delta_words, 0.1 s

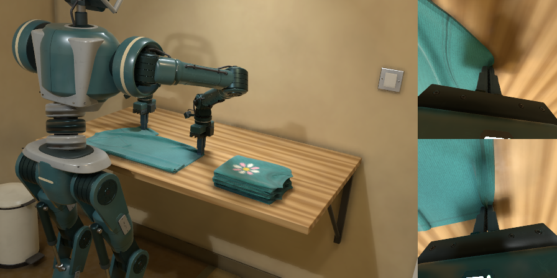R 19 730 1815, 0 100 0, 50 0 87, 4. L -238 730 2066, 0 100 1, 48 -1 88, 2. Base. Camera 1544, 2 35 94, 100 -7 0

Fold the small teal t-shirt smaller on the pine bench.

R down 1 near 1 tipaway 0 open 1 L left 1 up 2 near 1 cw 1 open 2 B500500500
